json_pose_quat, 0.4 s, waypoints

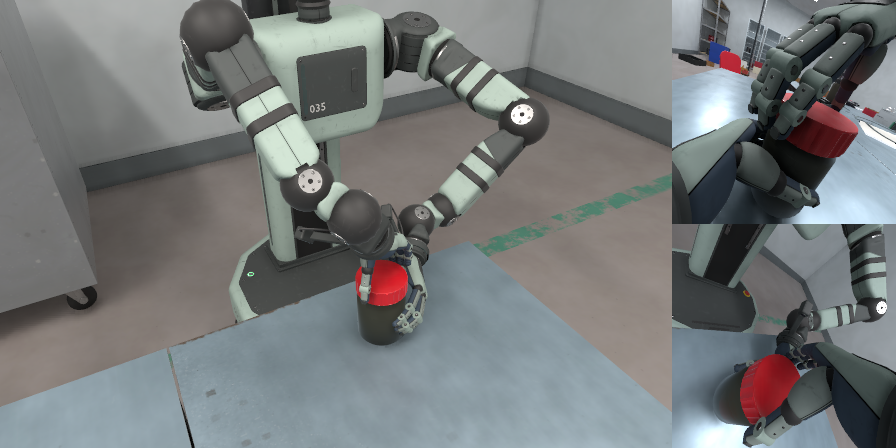R 469 -86 113, 3 0 -100, -56 83 -2, 81, tips 12 -15 101, 18 94 101, 4 94 103, -10 95 100. L 474 -86 48, 19 -92 -34, -98 -20 1, 73, tips 13 5 105, 18 -80 105, 3 -81 106, -10 -81 102. Camera 1001 -391 650, -75 33 -57, 43 90 -4
{"right": {"position": [0.469, -0.086, 0.113], "rotation": [0.017, -0.295, 0.955, -0.003], "gripper": 0.081, "thumb": [0.012, -0.015, 0.101], "index": [0.018, 0.094, 0.101], "middle": [0.004, 0.094, 0.103], "ring": [-0.010, 0.095, 0.100]}, "left": {"position": [0.474, -0.086, 0.048], "rotation": [0.364, 0.636, -0.516, 0.443], "gripper": 0.073, "thumb": [0.013, 0.005, 0.105], "index": [0.018, -0.080, 0.105], "middle": [0.003, -0.081, 0.106], "ring": [-0.010, -0.081, 0.102]}}

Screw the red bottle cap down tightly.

{"right": {"position": [0.467, -0.086, 0.113], "rotation": [0.012, -0.456, 0.890, -0.007], "gripper": 0.080, "thumb": [0.013, -0.015, 0.100], "index": [0.018, 0.094, 0.102], "ring": [-0.010, 0.094, 0.100]}, "left": {"position": [0.473, -0.086, 0.047], "rotation": [0.365, 0.636, -0.516, 0.443], "gripper": 0.057, "thumb": [0.012, -0.027, 0.106], "index": [0.017, -0.058, 0.105], "middle": [0.004, -0.070, 0.106], "ring": [-0.010, -0.075, 0.103]}}
